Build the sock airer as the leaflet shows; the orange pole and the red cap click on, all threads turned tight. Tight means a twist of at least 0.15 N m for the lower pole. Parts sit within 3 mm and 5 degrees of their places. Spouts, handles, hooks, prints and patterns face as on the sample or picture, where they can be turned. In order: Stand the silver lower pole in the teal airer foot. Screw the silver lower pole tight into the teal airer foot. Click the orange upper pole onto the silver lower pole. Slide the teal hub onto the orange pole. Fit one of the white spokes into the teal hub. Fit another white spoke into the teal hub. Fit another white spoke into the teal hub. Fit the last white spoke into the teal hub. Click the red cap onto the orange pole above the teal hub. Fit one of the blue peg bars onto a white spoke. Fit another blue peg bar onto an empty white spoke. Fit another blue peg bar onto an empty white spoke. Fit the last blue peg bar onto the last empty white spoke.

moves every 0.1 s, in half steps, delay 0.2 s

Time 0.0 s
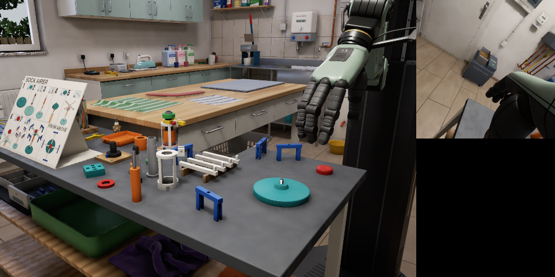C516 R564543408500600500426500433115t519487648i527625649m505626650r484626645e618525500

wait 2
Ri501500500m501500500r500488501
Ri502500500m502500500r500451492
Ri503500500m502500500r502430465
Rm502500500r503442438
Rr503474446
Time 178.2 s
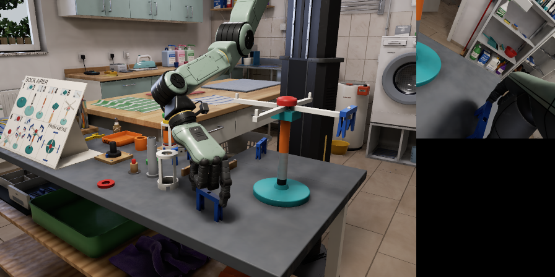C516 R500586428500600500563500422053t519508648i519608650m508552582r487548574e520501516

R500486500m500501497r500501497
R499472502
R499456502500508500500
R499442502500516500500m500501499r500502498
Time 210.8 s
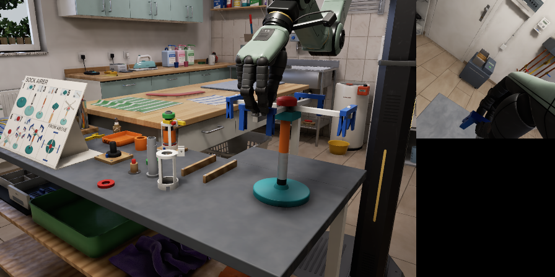C516 R529534422499600502435500424009t519542649i531569650m509570650r486552567e590500517

R500510500
hold
hold
hold
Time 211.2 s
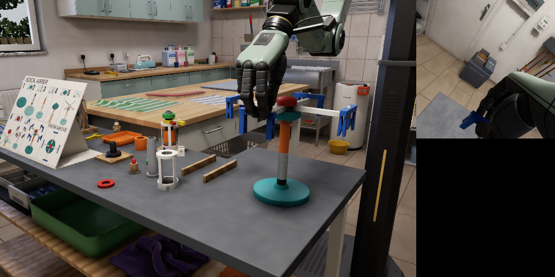C516 R529536422499600502435501424009t519542649i531569650m509570650r486552567e590501517

hold
Rt502512497i498493498m499495498
Rt501504499i499498499m500498499
Rt500499500i500501500m500501500
hold
Rm500501500
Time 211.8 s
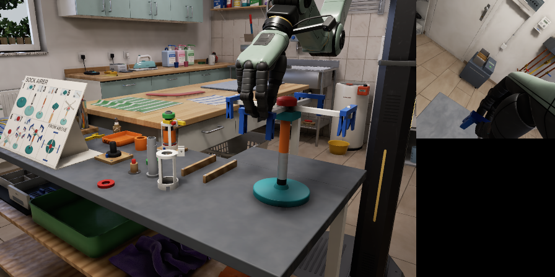C516 R529536422499600502435500424009t519541649i531569650m508570650r486552567e590501517

Rt500499500i500501500m500501500
Rt500497500i500503500m500503500
Rt500493500i500508500m500506500r500499503
Rt500495500i500507500m500505500r501497507
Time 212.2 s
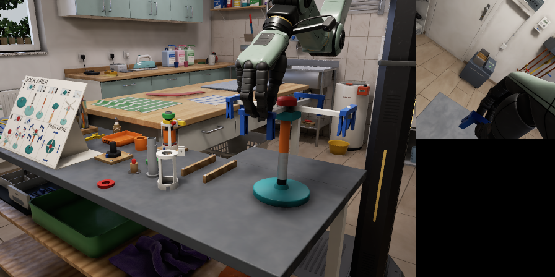C516 R529536422499600502435500424013t519539649i531571650m509572650r486552567e590501517

Rt500498500i500504500r501497508
Rr500498508
hold
Rr500500503
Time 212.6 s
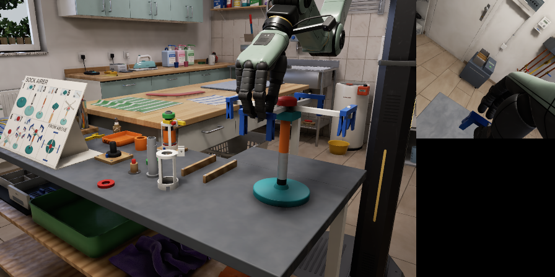C516 R529536422498600502435500424025t519534649i531578650m509578650r487549574e590501517

hold
hold
Rr500500501
hold
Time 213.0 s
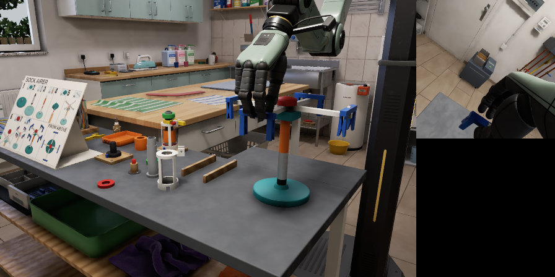C516 R529536422499600502435500424024t519534649i531578650m509578650r486548579e590501517

hold
R501488503
R501472503t500499500m500501500
R502448501t500496500i500504500m500504500
R503428503t500493500i500507500m500508500
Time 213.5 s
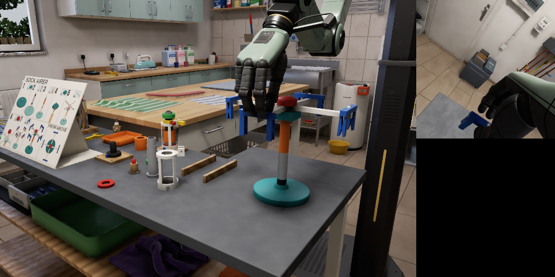C516 R529534422498600502435500424024t519534649i531578650m509578650r486548580e590501517

R513418518t500490500i500510500m500510500
R526418533t500489500i500511500m500511500
R539438549t500489500i500511500m500510500
R545462555
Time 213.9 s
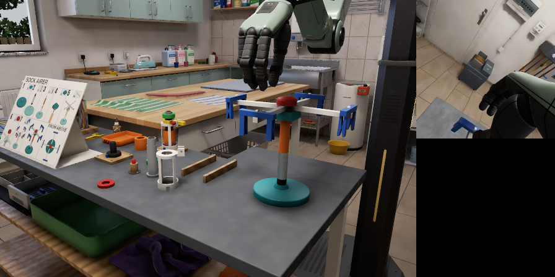C516 R531518425498600501435500424042t519526649i531587650m509587650r486548580e589499515

R536484546
R521496529
R510502512
hold
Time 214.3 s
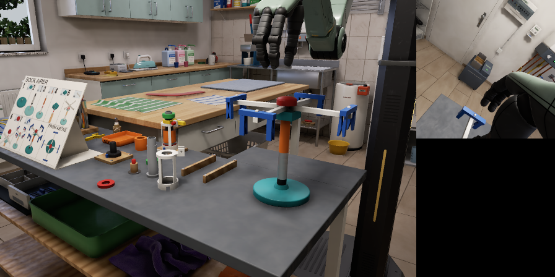C516 R539511435498600501434499424059t519517649i531596650m509595650r486548580e593503519

R500502500
hold
hold
hold
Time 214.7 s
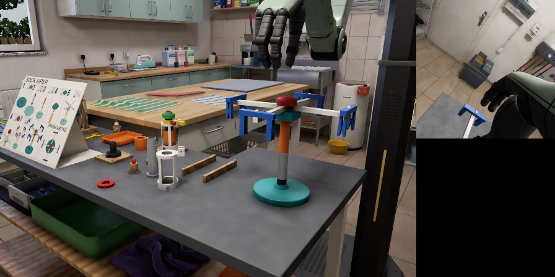C516 R540511436498600502435500424060t519517649i531596650m509596650r486548580e593504520

hold
hold
hold
hold
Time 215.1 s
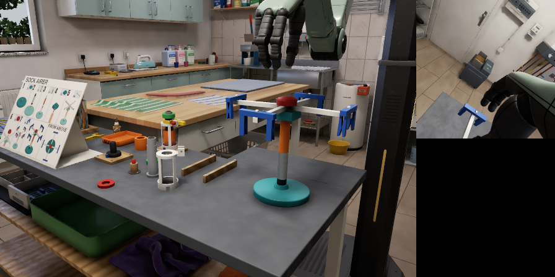C516 R540511436499600502435500424060t519517649i531596650m509596650r486548580e593504520

hold
hold
hold
hold
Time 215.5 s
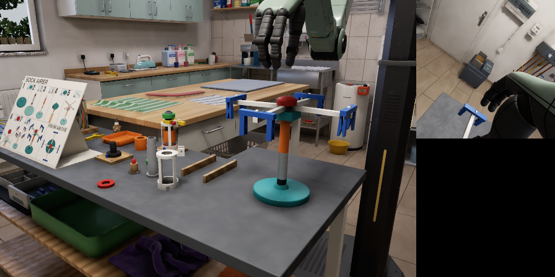C516 R540511436499600502435500424060t519517649i531596650m509596650r486548580e593504520

done
